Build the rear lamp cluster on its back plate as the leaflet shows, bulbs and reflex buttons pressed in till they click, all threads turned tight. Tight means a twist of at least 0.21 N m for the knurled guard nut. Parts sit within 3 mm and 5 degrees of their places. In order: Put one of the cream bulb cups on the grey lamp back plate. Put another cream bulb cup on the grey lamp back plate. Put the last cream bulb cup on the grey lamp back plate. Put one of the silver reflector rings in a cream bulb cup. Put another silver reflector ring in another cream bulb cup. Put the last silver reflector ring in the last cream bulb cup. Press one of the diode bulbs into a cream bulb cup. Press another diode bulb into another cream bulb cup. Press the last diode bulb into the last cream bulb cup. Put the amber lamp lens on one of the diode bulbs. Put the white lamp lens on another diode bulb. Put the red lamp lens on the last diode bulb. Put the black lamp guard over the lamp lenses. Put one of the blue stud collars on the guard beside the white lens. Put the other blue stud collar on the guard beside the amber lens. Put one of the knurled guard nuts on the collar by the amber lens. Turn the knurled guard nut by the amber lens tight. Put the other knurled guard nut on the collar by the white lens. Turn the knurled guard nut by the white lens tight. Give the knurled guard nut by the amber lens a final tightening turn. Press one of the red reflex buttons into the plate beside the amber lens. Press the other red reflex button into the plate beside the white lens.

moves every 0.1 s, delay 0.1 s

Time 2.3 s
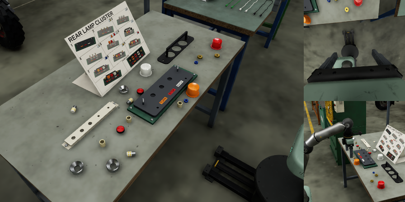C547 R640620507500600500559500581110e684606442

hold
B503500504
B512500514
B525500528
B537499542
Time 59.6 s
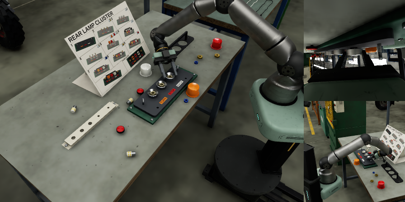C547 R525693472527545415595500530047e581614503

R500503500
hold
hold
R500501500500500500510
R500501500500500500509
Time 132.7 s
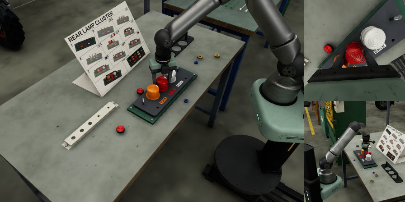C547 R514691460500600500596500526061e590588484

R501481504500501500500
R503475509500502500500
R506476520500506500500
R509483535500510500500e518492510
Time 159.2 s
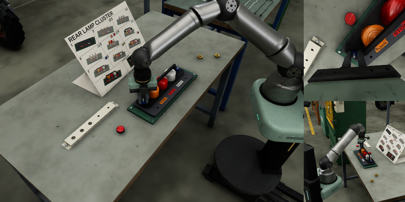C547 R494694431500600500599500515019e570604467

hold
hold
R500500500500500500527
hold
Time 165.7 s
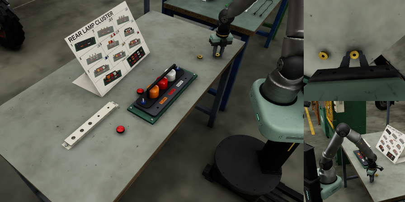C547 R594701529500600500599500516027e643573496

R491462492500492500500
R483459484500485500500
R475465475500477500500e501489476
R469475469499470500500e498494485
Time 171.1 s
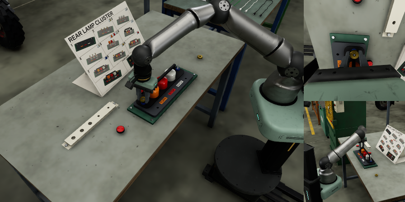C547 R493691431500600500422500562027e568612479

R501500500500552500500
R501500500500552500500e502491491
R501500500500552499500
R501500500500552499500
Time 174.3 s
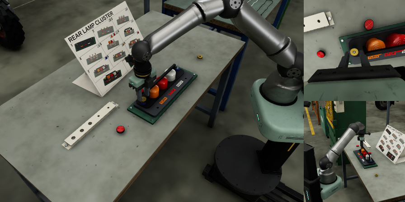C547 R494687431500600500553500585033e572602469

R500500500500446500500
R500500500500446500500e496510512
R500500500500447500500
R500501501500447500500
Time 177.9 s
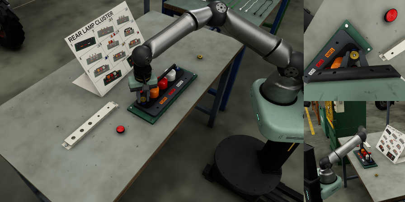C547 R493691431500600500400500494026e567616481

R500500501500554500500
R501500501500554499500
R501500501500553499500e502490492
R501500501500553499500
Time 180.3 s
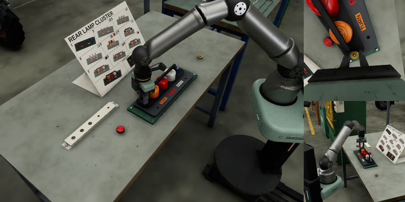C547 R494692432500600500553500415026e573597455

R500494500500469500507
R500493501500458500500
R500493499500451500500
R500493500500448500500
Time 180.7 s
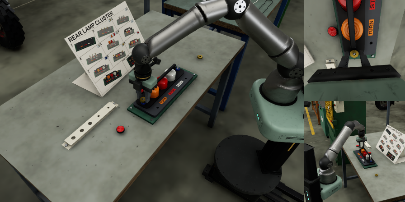C547 R494689432500600500591500460033e574597458

R500493500500446500500
R500496500500446500500e497506515
R500499500500447500500e496508515
R500500501500447500500
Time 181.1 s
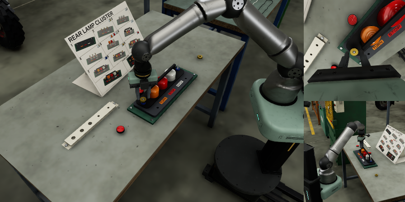C547 R494687432500600500592500539033e573599464

R500500500500447500500
R500500500501447500500e496509513
R500501500500447500500
R500500500500447500500
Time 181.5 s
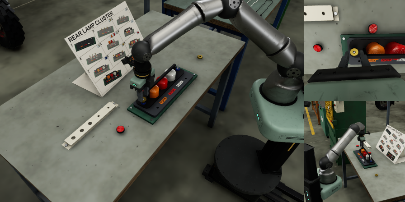C547 R494687432500600500535500594033e572602470

R500500500500447500500e496510512
R500500499500446500500
R500501501500446500500
R500500500500447500500e497511510
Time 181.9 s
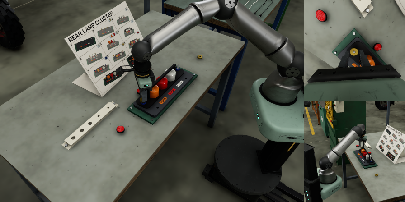C547 R493687432500600500455500589033e570606475

R500500500500447500500
R500500500500447500500e496512510
R500500500501447500500
R500501500500446500500e497512509
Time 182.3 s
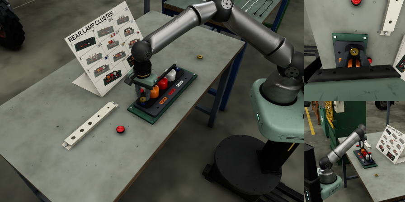C547 R493687432500600500404500529033e569612479

R500500499500446500500
R500500501500447500500e497512508
R500500500500447500500
R500501500500447500500
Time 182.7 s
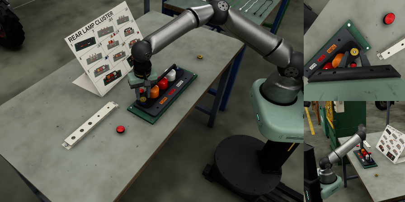C547 R494687432500600500414500450033e567617482

R500500499500447500500e498512507
R500500500500447500500
R500500501500447500500
R500500500500447500500e498511505
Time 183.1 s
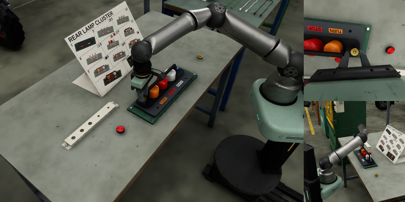C547 R494687432500600500477500403033e566621485

R500502500500448500500
R500510500500454500500
R500516499500464500500e497515505
R500513500500480500500
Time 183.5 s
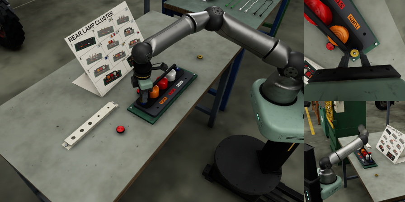C547 R494691432500600500544500410033e565627487

R500504500499493500500
hold
hold
R500500500500515500483
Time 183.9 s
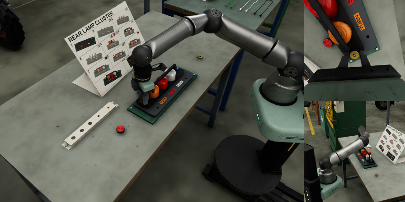C547 R494692432500600500549500413033e565628487

R500500500500531500500
R500500500501542500500e501494497
R500500500500550500500
R500500500500553500500
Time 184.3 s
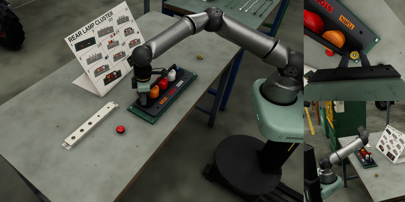C547 R493692432500600500491500400033e566625486

R500500500500553500500
R500500500500553500500e502490495
R500500500500554499500
R500500500500554499500e502491494
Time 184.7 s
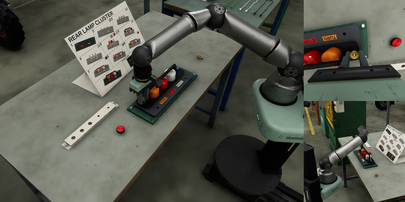C547 R493692431500600500421500438027e566620483

R500500500500553500500
R500500500501553500500e502490493
R500500500501553500500
R500500500500554500500
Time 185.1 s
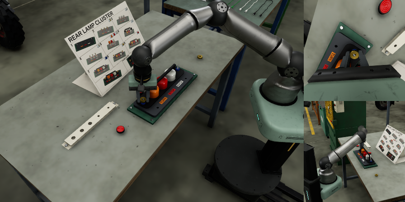C547 R493692431500600500403500524027e567615481

R500500500500554500500e503490492
R500500500500553500500
R500500500500553500500
R500500500500553500500
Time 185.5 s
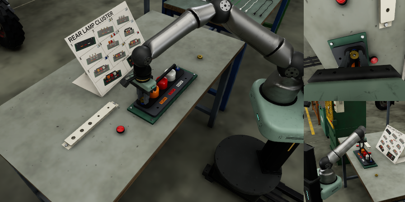C547 R493692431500600500443500582027e569610476

R500500500500554500500e502491491
R500500500500554500500
R500500500500553500500
R500500500500553500500
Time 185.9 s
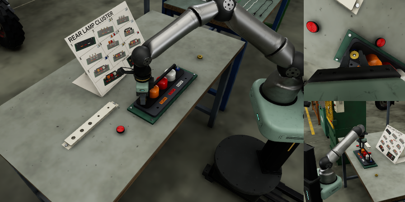C547 R493692431500600500521500598027e570606471

R500500500500553500500e503492490
R500500500500553500500
R500500500500554500500
R500500500500554500500
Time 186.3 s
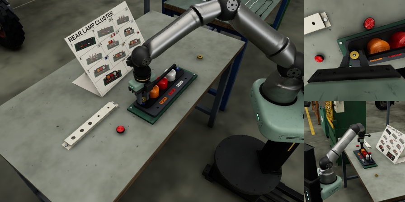C547 R493692431500600500586500552027e571602466

R500500500500553500500e503493488
R500500500500553500500
R500500500500553500500
R500500500500553500500e503494487
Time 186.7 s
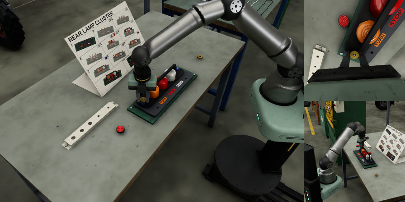C547 R493692432500600500596500473027e572599460

R500500500501552500500
R500500500501545500500
R500500500500536500500
R500500500500521500500
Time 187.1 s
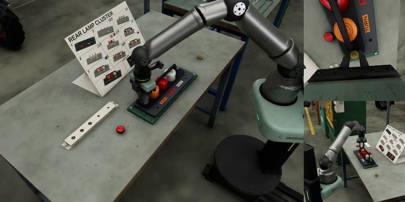C547 R493692431500600500558500418027e573597454

hold
hold
R500497500500485500510
R500494500500469500506
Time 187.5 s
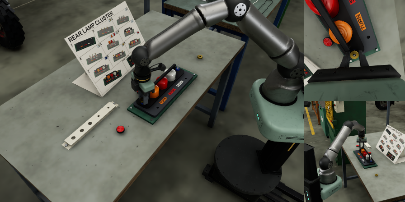C547 R493692431500600500560500420035e573597454

R501491501500458500500
R500492500500450500500
R500493500500447500500e499503515
R500493500500447500500e499504516
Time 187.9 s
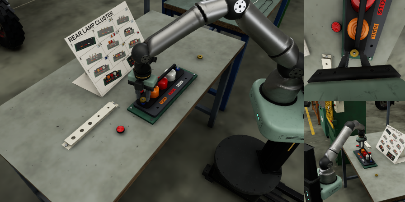C547 R494688431500600500598500479033e573597459

R500495501500447500500e498505515
R500499500500447500500e497507514
R500501500500446500500
R500500500500447500500
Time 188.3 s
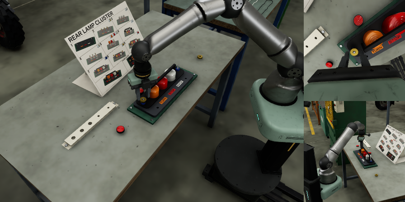C547 R493687432500600500576500565033e573600465

R500500500500447500500e496509513
R500501500500447500500
R500500500500447500500
R500500500500447500500e496510512
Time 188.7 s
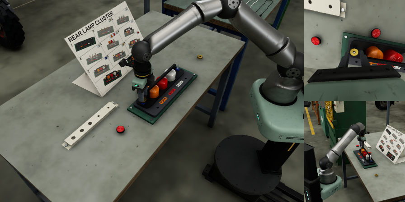C547 R494687432500600500515500599033e571603471

R499500500500446500500
R500500501500446500500e496512512
R500500499500447500500
R500501500500447500500
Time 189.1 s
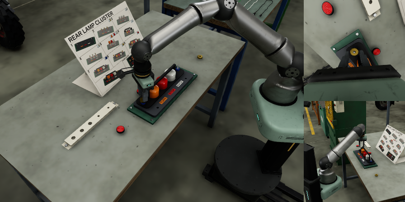C547 R493687432500600500438500579033e570608476

R500500499500447500500e496511510
R501500500501447500500
R500500501500447500500
R500500500500446500500e497512509
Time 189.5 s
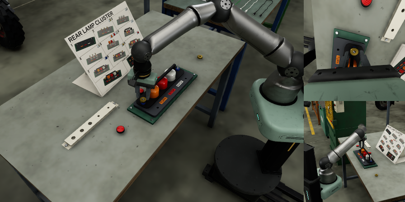C547 R494687431500600500400500509033e568612479

R500500500500447500500
R500501500500447500500
R500500500500447500500e497512507
R500500500500447500500
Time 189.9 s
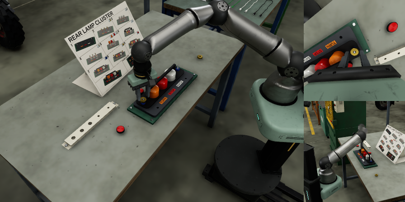C547 R494687432500600500425500433033e567618483

R500500500500447500500
R500500500500446500500e498512506
R500501500500446500500
R500502500499448500500
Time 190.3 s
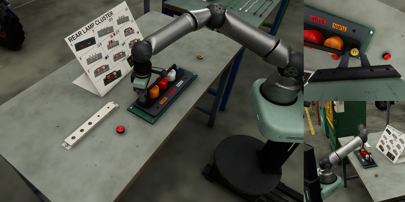C547 R493687432500600500498500400033e566622485

R500509499499455500500e497513505
R500517501500464500500e496516505
R500514500500479500500e497511503
hold
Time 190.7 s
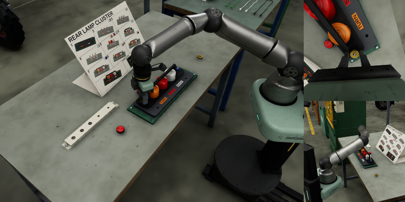C547 R493692432500600500549500413033e565628487

hold
hold
R500500500500515500484
R500500500500531500500
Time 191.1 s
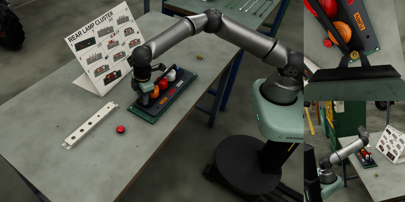C547 R493692432500600500541500409033e565627487

R500500500500542500500e501493497
R500500500500550500500
R500500500500553500500e502490496
R500500501500553500500
